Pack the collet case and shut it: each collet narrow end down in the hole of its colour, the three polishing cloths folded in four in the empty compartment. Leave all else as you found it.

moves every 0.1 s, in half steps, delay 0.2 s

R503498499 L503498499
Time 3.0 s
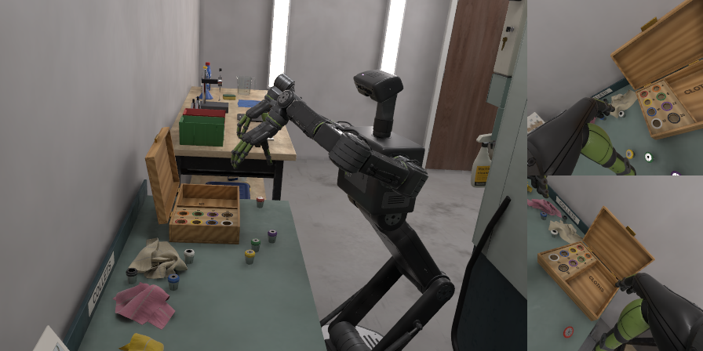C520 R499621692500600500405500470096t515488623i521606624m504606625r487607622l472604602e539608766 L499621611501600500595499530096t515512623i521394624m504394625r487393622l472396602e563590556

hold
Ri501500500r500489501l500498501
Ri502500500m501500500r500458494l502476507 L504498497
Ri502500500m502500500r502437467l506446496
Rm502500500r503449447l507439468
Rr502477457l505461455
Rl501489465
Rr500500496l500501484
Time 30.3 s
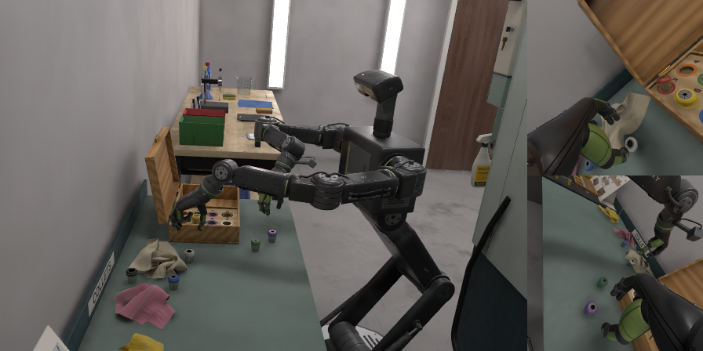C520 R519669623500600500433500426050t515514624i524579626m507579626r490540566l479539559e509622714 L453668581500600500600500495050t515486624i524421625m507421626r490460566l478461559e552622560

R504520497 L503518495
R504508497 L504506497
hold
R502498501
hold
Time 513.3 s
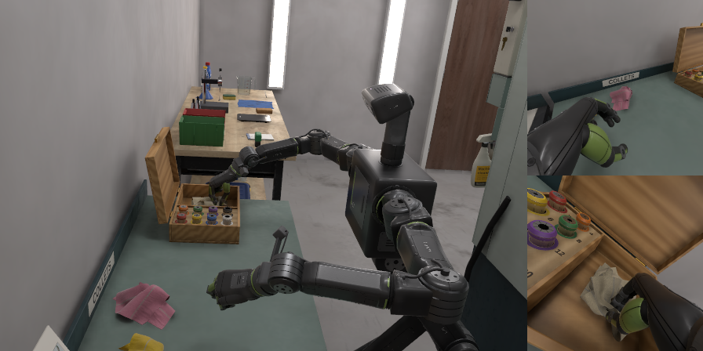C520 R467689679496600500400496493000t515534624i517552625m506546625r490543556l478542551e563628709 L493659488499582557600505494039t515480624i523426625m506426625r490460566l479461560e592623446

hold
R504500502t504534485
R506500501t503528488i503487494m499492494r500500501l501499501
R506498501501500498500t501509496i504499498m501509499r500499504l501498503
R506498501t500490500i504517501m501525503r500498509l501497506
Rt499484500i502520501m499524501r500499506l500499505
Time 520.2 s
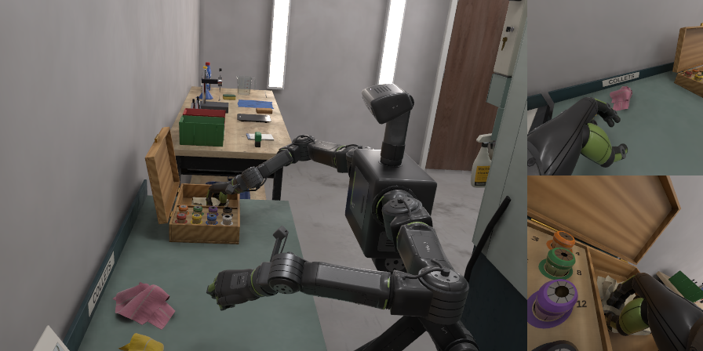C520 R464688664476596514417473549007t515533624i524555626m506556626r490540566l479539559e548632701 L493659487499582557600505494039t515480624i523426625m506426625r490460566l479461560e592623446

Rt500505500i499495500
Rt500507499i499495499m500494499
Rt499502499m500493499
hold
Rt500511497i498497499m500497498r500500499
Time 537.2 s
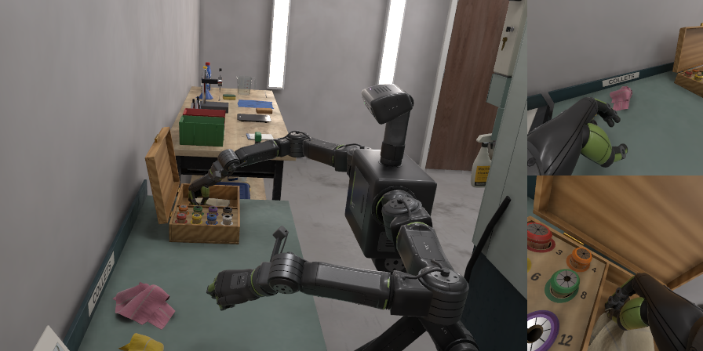C520 R450687661500600500401500515000t514539624i525549625m507551625r490542556l478542551e541628696 L493659487499582557600505494039t515480624i523426625m506426625r490460566l479461560e592624446

hold
hold
hold
R505500498500496500500
R510502499500492500500
R513504498499490502500
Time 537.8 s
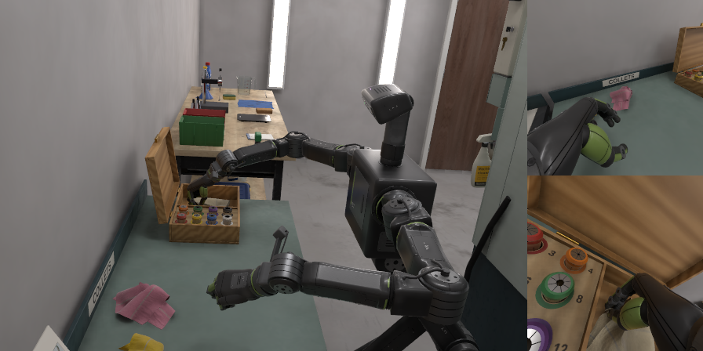C520 R449687662500600500402500517000t514539624i525549625m507551625r490542556l478542551e540628695 L493659487499582557600505494039t515480624i523426625m506426625r490460566l479461560e592624446

R512504495499490502500
R511504497500492500500
R508504498500492500500
R505502498
hold
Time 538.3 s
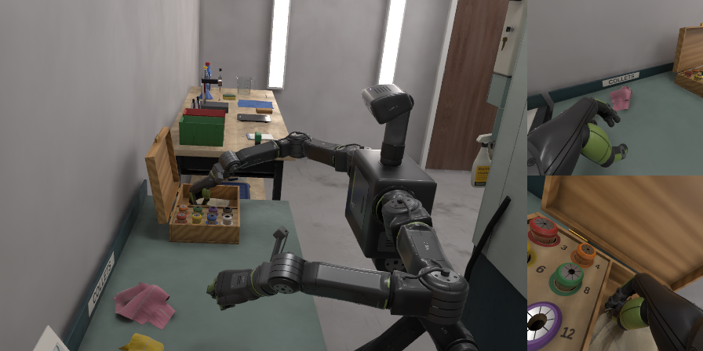C520 R451689661500600500400500509000t514539624i525549625m507551625r490542556l478542551e542628697 L493659487499582557600505494039t515480624i523426625m506426625r490460566l479461560e592624446

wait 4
R501496503
hold
hold
hold
Rt504530486i494488495m498487493r500500501l500500501
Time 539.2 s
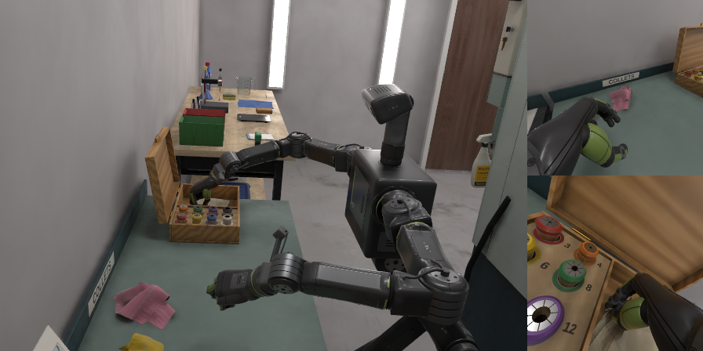C520 R451689661500600500400500508000t514539624i525549625m507551625r490542556l478542551e543628697 L493659488499582557600505494039t515480624i523426625m506426625r490460566l479461560e592624446

R499498502t503514494i497499498m499499497r500500503l501498502
R497498501t502494499i500512500m500512500r500498508l501499504
R496498500t502487500i501512499m502516501r500499506l500498504
R496496500t501483501i500516499m501516501r500499503l500499503
R496496500t500489501i500510500m500508501r500500502
Rt500497500i500505500m500502500r500500502l501500502
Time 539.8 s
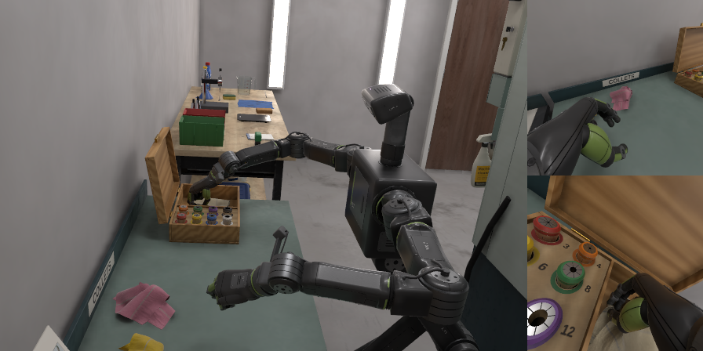C520 R450689661500600500400500508015t515532624i524561625m506564625r490541563l478540555e542628697 L493659487499582557600505494039t515480624i523426625m506426625r490460566l479461560e592624446

R497498501m500499500
R497496501i500499500r500500502l500500502
R498496499l500500502
R498490499r500499501
R500482500
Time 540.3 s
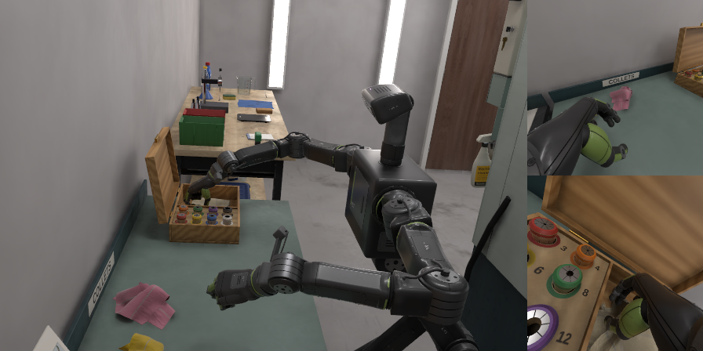C520 R449689661500600500400500508027t515526624i524568625m506568625r490541565l478540558e541628696 L493659488499582557600505494039t515480624i523426625m506426625r490460566l479461560e592624446

R504468502
R507458504502498501500l501499501
R510452510501496503500
R516454518500496504500
R518458526500496504500
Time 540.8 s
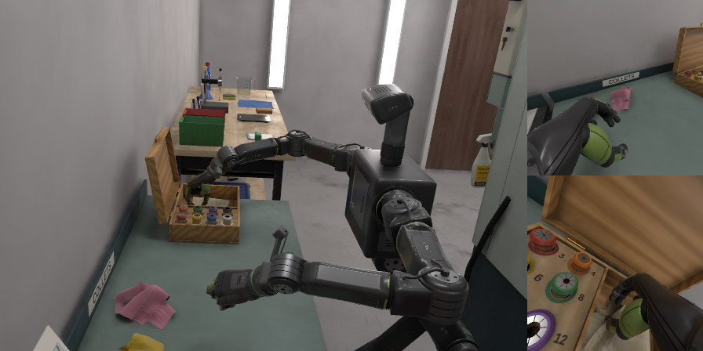C520 R449681661499600501400499507026t515526624i524567625m506568625r490540566l479539560e542626697 L493659487499582557600505494039t515480624i523426625m506426625r490460566l479461560e592624446

R517460532500496504500
R517470536500496504500
R517476544500496504500
R515480547499496502500
R515482544499496502500
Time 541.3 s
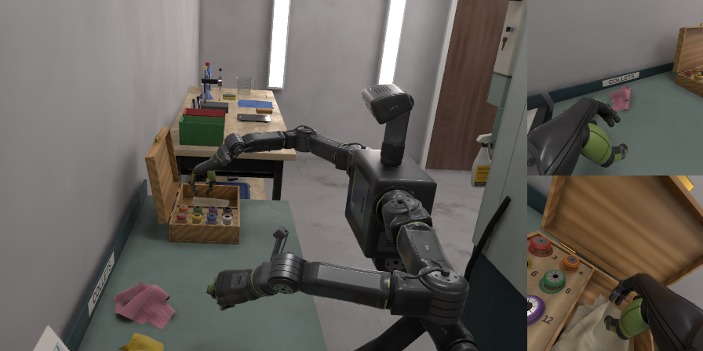C520 R453671669495600501400495503026t515526624i524567625m506568625r490540566l479539560e551623703 L493659487499582557600505494039t515480624i523426625m506426625r490460566l479461560e592624446

R512488536
R510492524501498503500
R505494512
R503496504
hold
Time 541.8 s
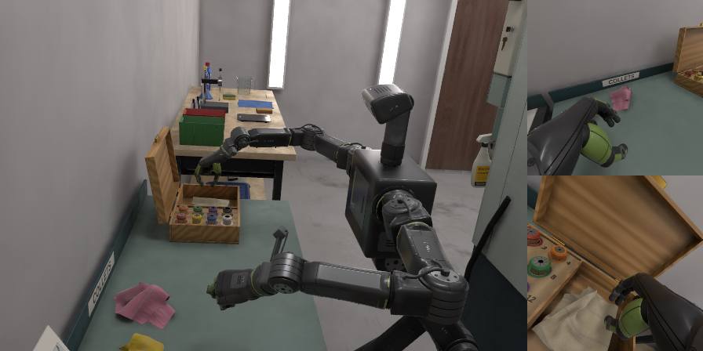C520 R456668679493600501400493500026t515526624i524567625m506568625r490540566l479539560e556623706 L493659488499582557600505494039t515480624i523426625m506426625r490460566l479461560e592624446

hold
R499504486499500497500
R495510472500498496500
R491514461500496496500
R491514459500496496500e472496485
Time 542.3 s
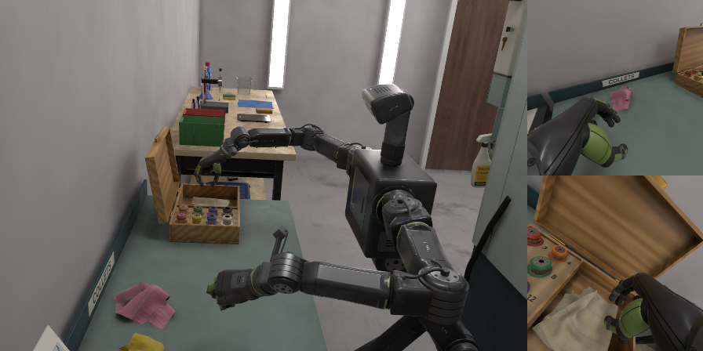C520 R455669676495600500400495499026t515526624i524567625m506568625r490540566l479539560e554623705 L493659488499582557600505494039t515480624i523426625m506426625r490460566l479461560e592624446

R493514455501496494500
R492512457501496494500
R492514457499494493500
R491516459498494495500
R493524467
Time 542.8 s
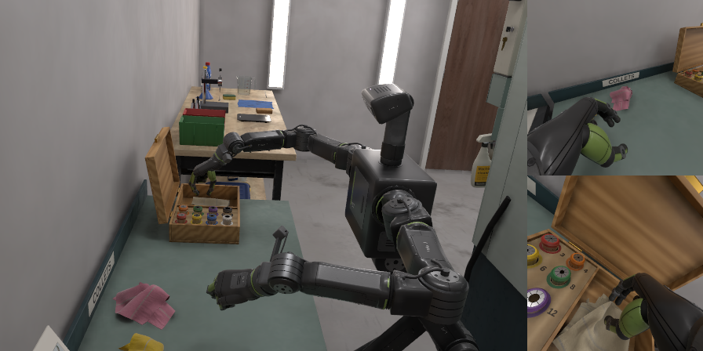C520 R453674664501600500400501495026t515526624i524567625m506568625r490540566l479539560e546623700 L493659488499582557600505494039t515480624i523426625m506426625r490460566l479461560e592623446

R496534473501498498500
R500540484
R500544491
R501542498
R503536499
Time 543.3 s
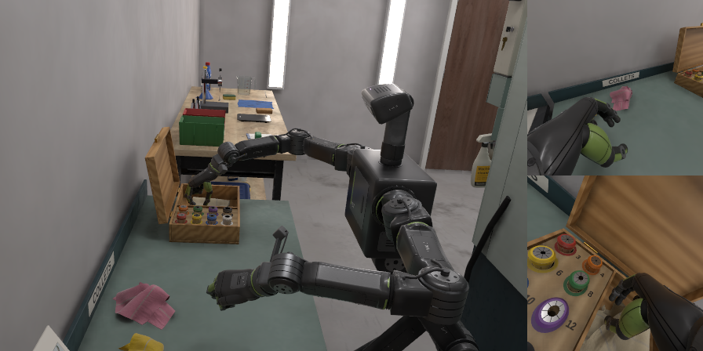C520 R451684657503600501400503493026t515526624i524567625m506568625r490540566l479539560e542626697 L493659487499582557600505494039t515480624i523426625m506426625r490460566l479461560e592623446

R502524501
R502512501
hold
hold
Rt500502500m500498500l500500499
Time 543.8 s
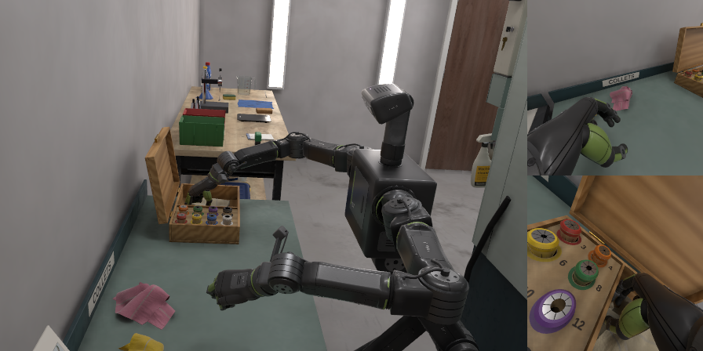C520 R451690657502600501400502493026t515526624i524567625m506568625r490540566l479539560e541629696 L493659487499582557600505494039t515480624i523426625m506426625r490460566l479461560e592623446

Rt501507499i500498500m500496499r500501498l500500498
R502498501t500504500i500497500m500495500r500501500l500501500
Ri500497500m500495500l500500501
Rt500501501i500497501m500496501r500500501l500500501
Rt500502500i500497500m500495500
Rt500503500i500495500m500495500
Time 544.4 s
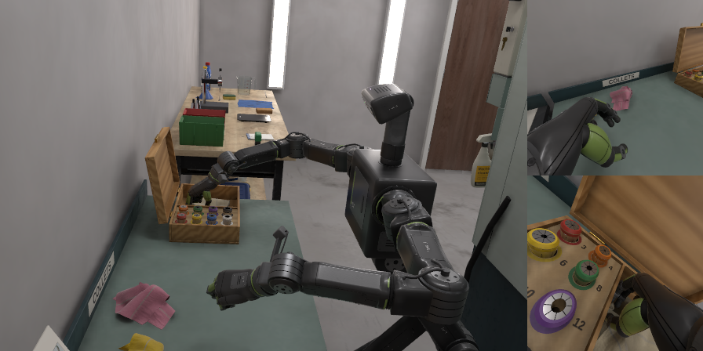C520 R451690657502600501400502493017t515531624i524564625m506562625r490541566l479539560e541629696 L493659487499582557600505494039t515480624i523426625m506426625r490460566l479461560e592623446

Rt500504500i500494500m500494500
Rm500495500
Rt500504500i500495500m500495500
Rt500504500i500494500m500494500
Rt500504500i500494500m500495500
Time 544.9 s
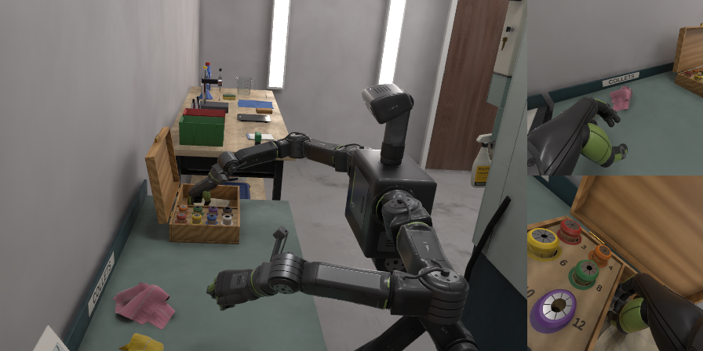C520 R451690657502600501400502493005t515536624i524557626m506554626r490541566l479539560e541629696 L493659487499582557600505494039t515480624i523426625m506426625r490460566l479461560e592623446

Rt500504500i500494499m500494499
Rt500506500i500494499
Ri500495499m500496499
Rt500510497i498495499m499494497
Rt502523491i496489496m498487493r500500497l501500498
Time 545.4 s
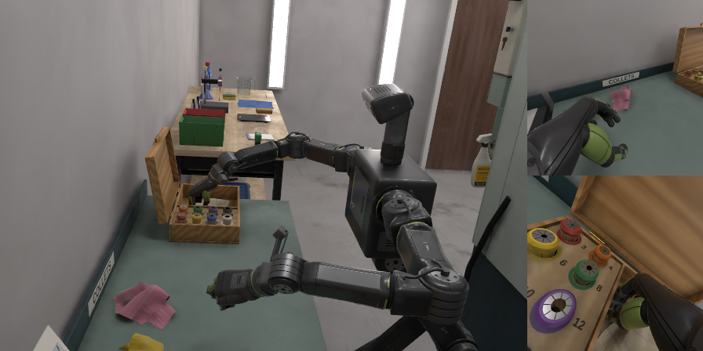C520 R451690657502600501400502493000t516537626i525550626m507551627r490541566l479539560e541629696 L493659487499582557600505494039t515480624i523426625m506426625r490460566l479461560e592623446

Rt503534484i494484493m497482489l501500497
Rt504536482i494483492m497481489r500500497
Rr500500497l501500497
Rr500500497
Rr500500497l501500498
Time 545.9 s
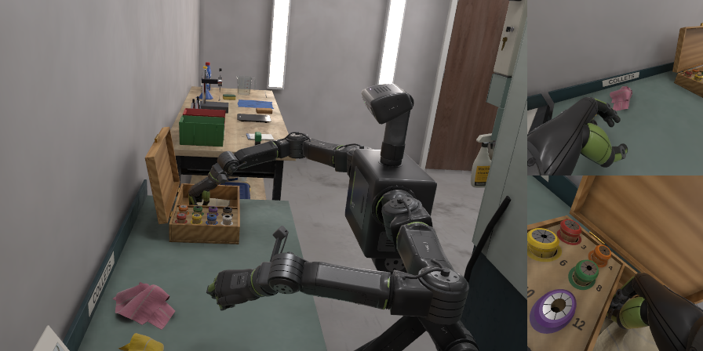C520 R451690657502600501400502493000t517539625i525548625m507547626r490540563l479539557e541629696 L493659487499582557600505494039t515480624i523426625m506426625r490460566l479461560e592623446

Rr500500497l500500498
Rl500500498
R500494500r500501497l500501498
R497488501
R497482501l500501499
R497480501r500501499l500501499
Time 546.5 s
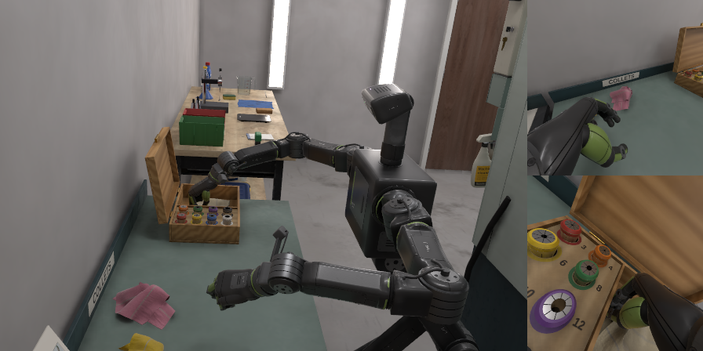C520 R451689657502600501400502493000t517539625i525548625m507547626r490541558l479540553e541628696 L493659488499582557600505494039t515480624i523426625m506426625r490460566l479461560e592623446

R496482503499504502500
R493482505500508504500r499501499l500501499
R493484505500510509500r499501499
R491486504501510512500
R493488505501510512500r500501499
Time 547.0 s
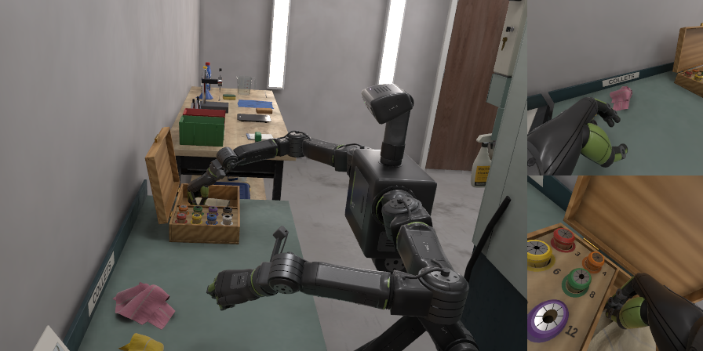C520 R449685658500600500400500497000t517539625i525548625m507547626r490542557l478541551e541627696 L493659487499582557600505494039t515480624i523426625m506426625r490460566l479461560e592623446

R495490504500508509500
hold
R500498500500502500500
hold
R502498501
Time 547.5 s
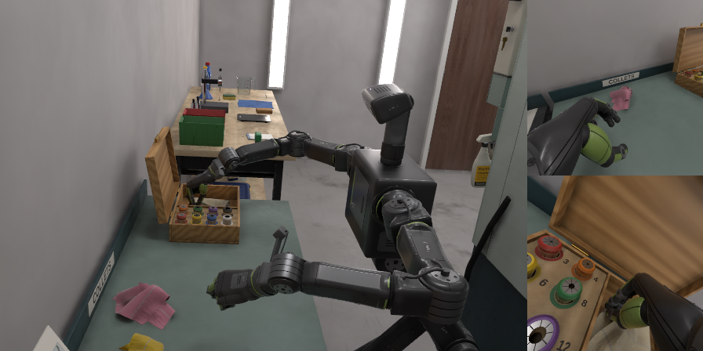C520 R447683658493600501400493503000t517539625i525548625m507547626r490543556l478541551e541627696 L493659487499582557600505494039t515480624i523426625m506426625r490460566l479461560e592623446

Ri493485493m497485490
R501496503t501525489i496493497m498492494r500499502l500499501
R499496502t499505497i498506500m500507498r500498507l501498505
R498496499t498490499i499516501m501513499r500498506
R496496498t499486500i499517500m502519501l500499504
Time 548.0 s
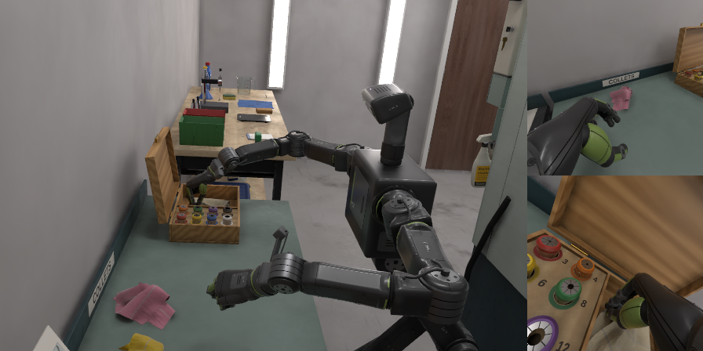C520 R447683659493600501400493504000t516540625i524550626m504548624r490541558l478540553e541627696 L493659488499582557600505494039t515480624i523426625m506426625r490460566l479461560e592623446

R497496501t499485501i500514499m502517501r500500502
R497496501t500494501i500506500m500508501r500500502l500500502
Rt500499500i500501500r500500502
R497496501m500498500r500500502l501500502
Rm500499500r500500502
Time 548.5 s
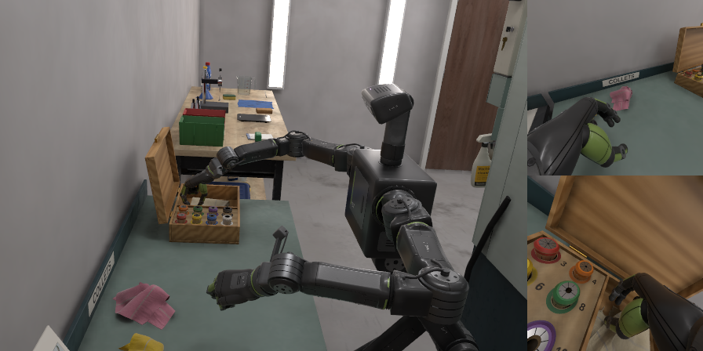C520 R446682658493600501400493504026t515526625i524567626m506568625r490541564l478539557e540627695 L493659487499582557600505494039t515480624i523426625m506426625r490460566l479461560e592623446

R497496501l500500502
R499490502l500500501
R503484504499500502500
R504472509
R505464516500500504500
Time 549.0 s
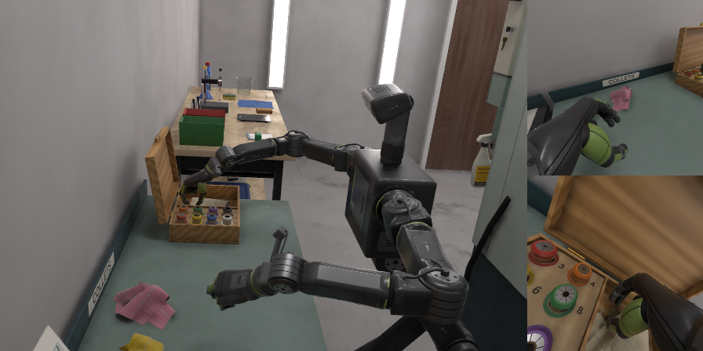C520 R445681659493600500400493504025t515527624i524567625m506567625r490541566l478539559e540627695 L493659487499582557600505494039t515480624i523426625m506426625r490460566l479461560e592623446

R507468529500498504500
R508480541501496503500
R507486547501496503500
R507492547499496502500
R505500546500496500500
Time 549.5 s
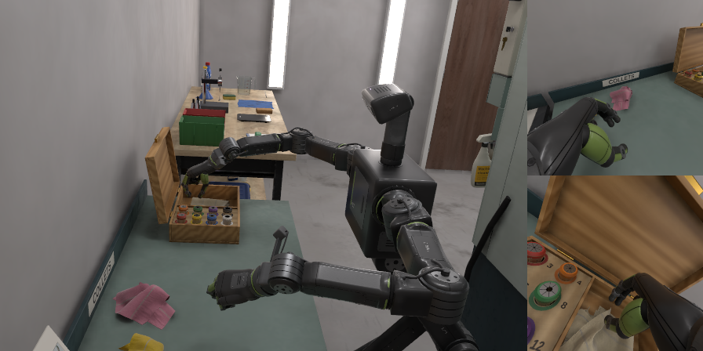C520 R446674667490599501401490502025t515527624i524567625m506567625r490541566l478539559e545625699 L493659487499582557600505494039t515480624i523426625m506426625r490460566l479461560e592623446

R504508548500496500500
R503514545500496500500
R504516543499496502500
R502514533e509498505
R502508522500498500500
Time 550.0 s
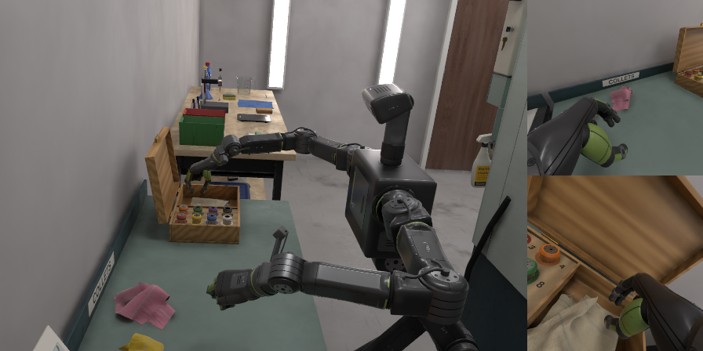C520 R447677679490599500401490498025t515527624i524567625m506567625r490541566l478539559e549626702 L493659488499582557600505494039t515480624i523426625m506426625r490460566l479461560e592623446

R501500510
hold
hold
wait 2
R501508498501502498500
R497518496500504496500
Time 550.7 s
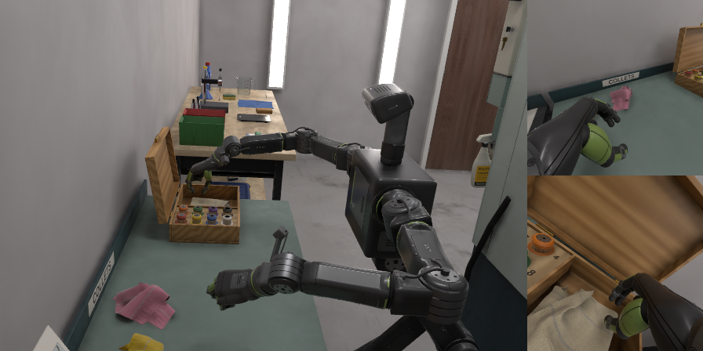C520 R447678682490599500401490497025t515527624i524567625m506567625r490541566l478539559e550625702 L493659488499582557600505494039t515480624i523426625m506426625r490460566l479461560e592623446

R496524495500506496500
R497522494500506496500
R498520495500506496500
R499520493500506496500
R499518488500504496500
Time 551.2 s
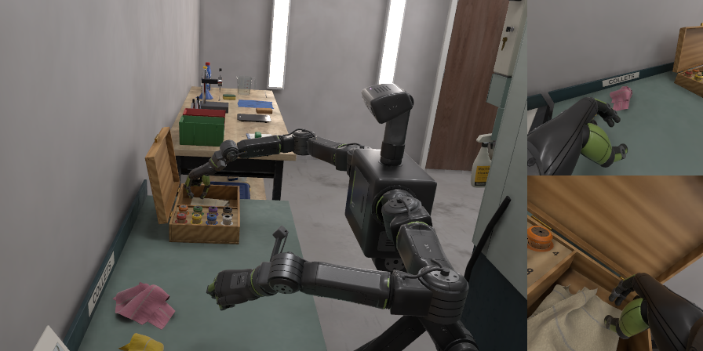C520 R446684681494600501400494502025t515527624i524567625m506567625r490541566l478539559e546627700 L493659488499582557600505494039t515480624i523426625m506426625r490460566l479461560e592623446

R500514484
R501508478
R503502474500500500500
R504500475
R504498475
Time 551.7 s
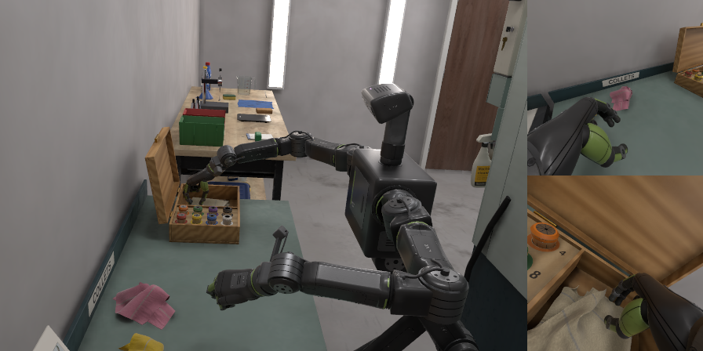C520 R445688676496600501400496504025t515527624i524567625m506567625r490541566l478539559e544628698 L493659488499582557600505494039t515480624i523426625m506426625r490460566l479461560e592623446

R505498478
R506498476
R504498475
R504498475
R503498481
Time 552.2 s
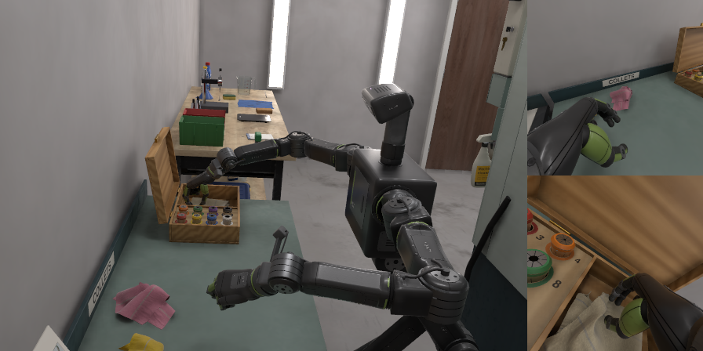C520 R446688669496600501400496504025t515527624i524567625m506567625r490541566l478539559e543628697 L493659488499582557600505494039t515480624i523426625m506426625r490460566l479461560e592623446

R504498488
R504498493
hold
hold
hold
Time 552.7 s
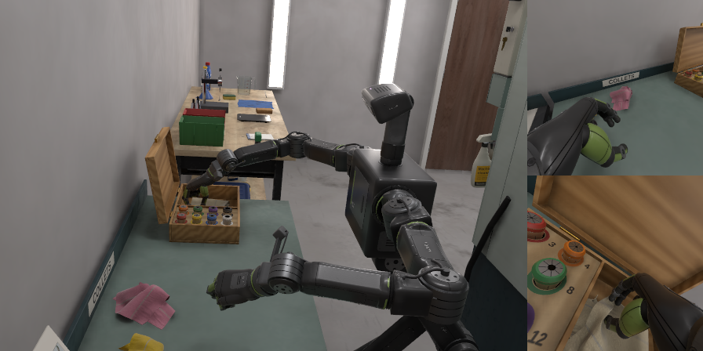C520 R447688666496600501400496503025t515527624i524567625m506567625r490541566l478539559e542628697 L493659487499582557600505494039t515480624i523426625m506426625r490460566l479461560e592623446

R500502500499500490500
R498504499499500481500
R499502493500500484500
R503500490
R506500489499500497500
R508500489
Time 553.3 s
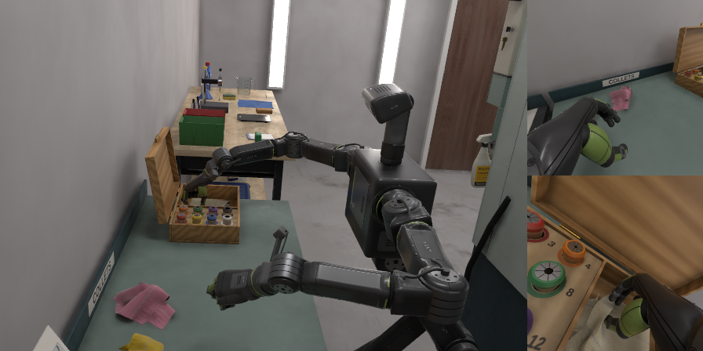C520 R447689665506600500400506504025t515527624i524567625m506567625r490541566l478539559e538628694 L493660487499582557600505494039t515480624i523426625m506426625r490460566l479461560e592623446

R507498488
R506498489
R504498488
R505498487
R507498488
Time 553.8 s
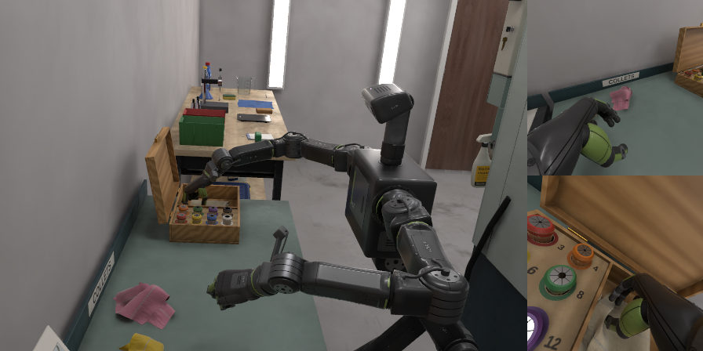C520 R448689661507600500400507504025t515527624i524567625m506567625r490541566l478539559e538628693 L493659487499582557600505494039t515480624i523426625m506426625r490460566l479461560e592623446

R505498491
R505492496502500501500
R505484498501500503500
R508472502500500504500
R512460504499500506500
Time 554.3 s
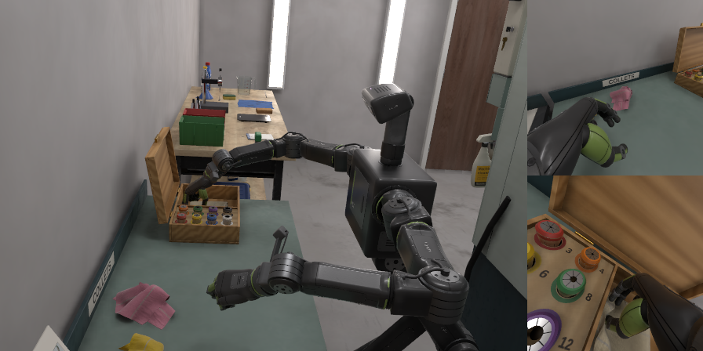C520 R449688659507600500400507504025t515527624i524567625m506567625r490541566l478539559e538627694 L493659487499582557600505494039t515480624i523426625m506426625r490460566l479461560e592623446

R513456509499500506500
R514458517500498504500
R515458519501498503500
R514458521500498504500
R514458521500498504500
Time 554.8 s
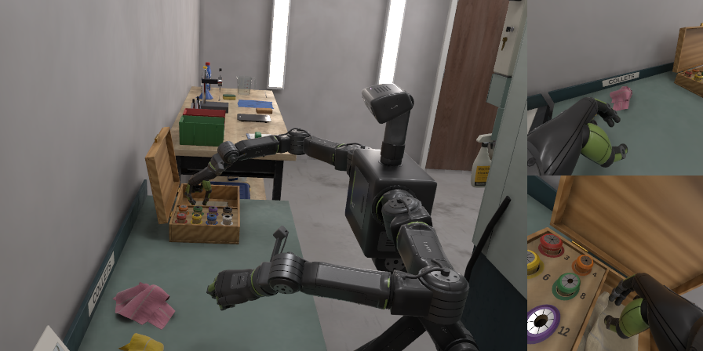C520 R451678661502600500400502503025t515527624i524567625m506567625r490541566l478539559e543624698 L493659487499582557600505494039t515480624i523426625m506426625r490460566l479461560e592623446

R514458521500498504500
R514458521500498504500
R514460521501498503500
R512466516501498503500
R510476510
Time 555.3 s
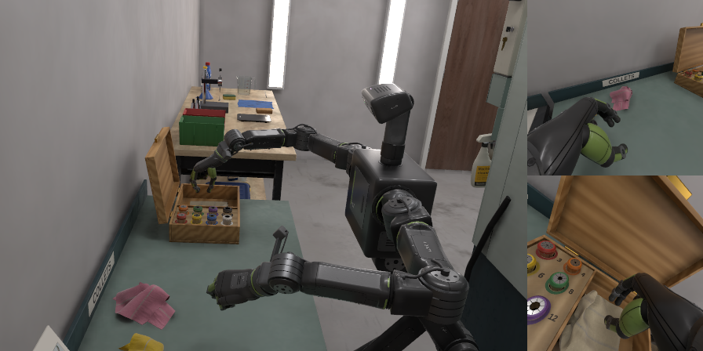C520 R454667667498600500400498501025t515527624i524567625m506567625r490541566l478539559e549621702 L493659488499582557600505494039t515480624i523426625m506426625r490460566l479461560e592623446

R505488507
R503494504
hold
hold
R506494485499498502500t500494500i500506500m500506500e501490498 L495498504496500500500t500497500i500502500m500502500
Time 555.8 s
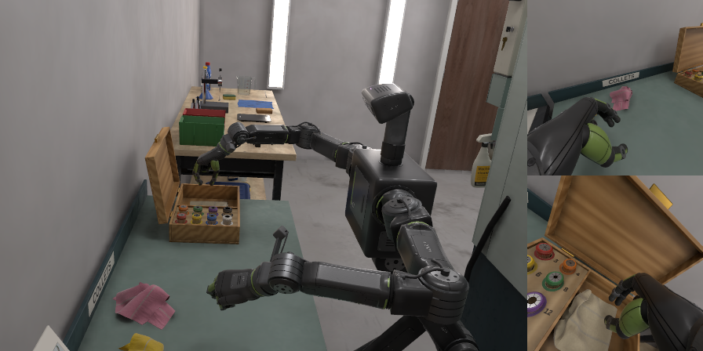C520 R455663669497600501400497501025t515527624i524567625m506567625r490541566l478539559e550621703 L493659488499582557600505494039t515480624i523426625m506426625r490460566l479461560e592623446

R508488468499496502500 L488498505493500501500t501489498i500506499m500505498r500500498l500500498e482506499
R511482454499494502500 L482500508491502500500t500495500i500502500m500502500r500500499l500500499e475502500
R514480441500494504500 L476502507490502501500t501488498i500506499m500506499r500500498l500500498e470500502
R518480430500492504500 L471508512488504501500t499505501i500499500m500499501r500500501l500500501e461504504
R521474420500490504500 L469504511486504501500
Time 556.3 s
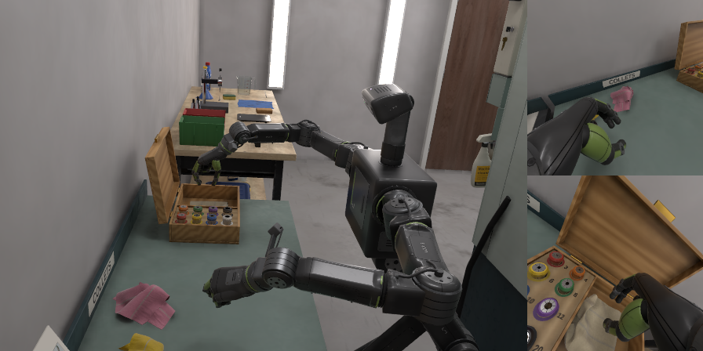C520 R457660659495600500400495497036t515521624i524572626m506573625r490541566l478539559e549618702 L489660489500585552600505492027t516472623i524430625m506430625r490460565l478461558e587624446

R521472418500490504500 L468504512486504501500
R519476419497490505500 L467504511486504501500
R515480417497492505500 L467504514486504501500t500501500
R514486415496492503500 L467504514486504501500
R512492415493490501500 L467506514486504501500
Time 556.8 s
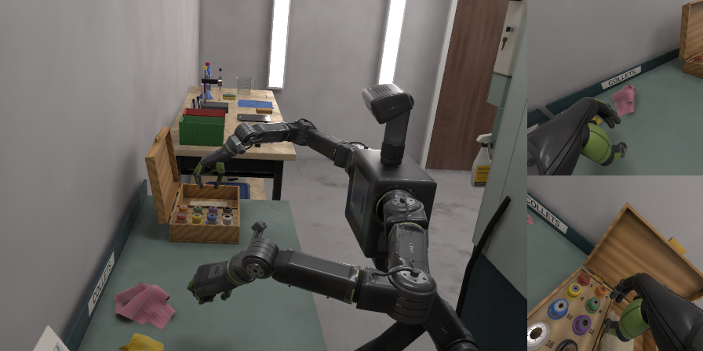C520 R461654637490599498401490488036t515521624i524573626m506573625r490541566l478539559e543616697 L479662492501592540599504487034t515478624i523429625m506429625r490460566l478461559e576626448

R509498416489492499500 L467506511486504501500
R505502416488492498500 L468504512486504501500
R505504416489492499500 L467504514486504501500
R505504416488492501500 L467504514486504501500
R505504416488492501500 L468504512486504501500
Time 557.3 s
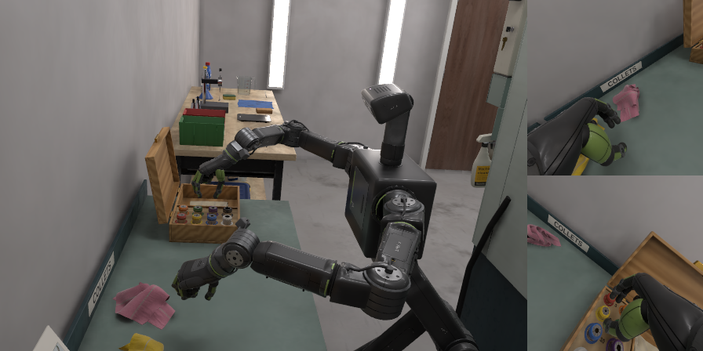C520 R463654615491599490402489482036t515521624i524573626m506573625r490541566l478539559e535616690 L471665494502596529598503483034t515478624i523429625m506429625r490460566l478461559e567627451

R505506416488492498500 L468504512484504500500
R504506418489492499500 L467504514486504501500
R504506418488492501500 L467504514486504501500
R503504422488494501500 L470504513487504500500
R504502434491494500500 L475504512488504501500e472492519
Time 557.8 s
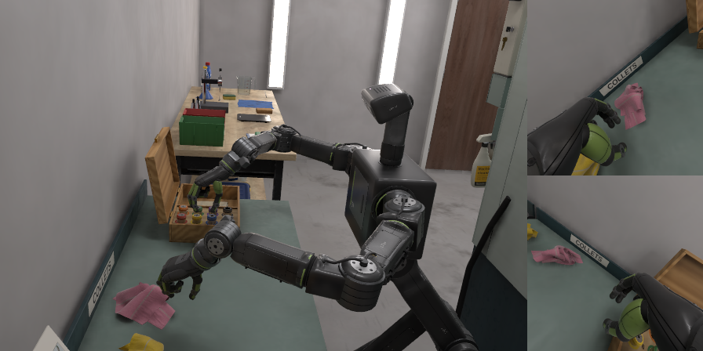C520 R463656588493597478404488475036t515521624i524573626m506573625r490541566l478539559e523619676 L460667497502599514598501478034t515478624i523429625m506429625r490460566l478461559e554626458

R504502447491494500500e482506465 L481502510490504501500
R503502461 L486500508493502501500
R503500474496498500500 L492498507495500502500
R504502488 L496500503497500501500
hold
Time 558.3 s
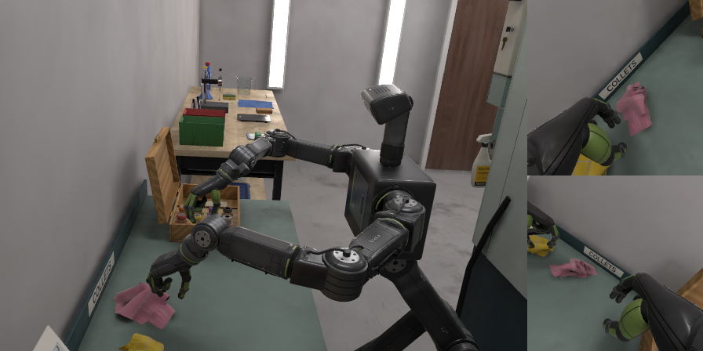C520 R464657574495596471405487472036t515521624i524573626m506573625r490541566l478539559e519620667 L455668499502600506597499476034t515478624i523429625m506429625r490460566l478461559e548625462

hold
hold
hold
L498514508497500501500t500497500i500503500m500503500
L493532512496502500500t501492499i500502500m500504499r500500499
L489542517494502499500t500497500i500502500m500503500r500500501
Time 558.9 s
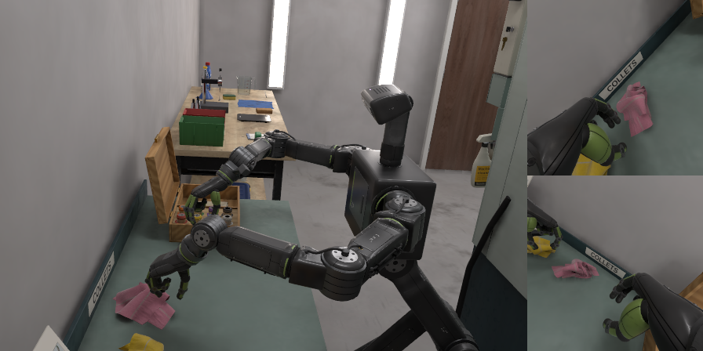C520 R464657574495596471405486472036t515521624i524573626m506573625r490541566l478539559e518620667 L454669499502600505597500476033t515477624i523429625m506429625r490460566l478461559e548625463

L487544516493502501500t501491499i500503500m500504499r500500499l501500499
L489548517493502501500t500502500i500499500m500499500r500500501l501500500
L490548515494500499500t500503501i500500501m500499501
L492546514496500500500m500498501
L496542507
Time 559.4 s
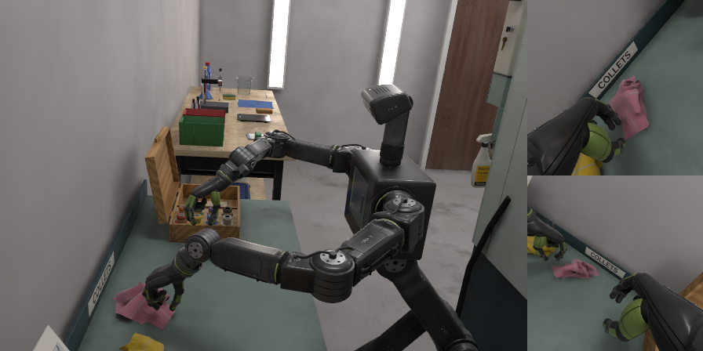C520 R464657574495596471405487472036t515521624i524573626m506573625r490541566l478539559e518620667 L451683503503600499597497474026t515473624i524431625m506432625r490460566l479461559e543630467

L498528504
L499514502
L501504503
hold
hold
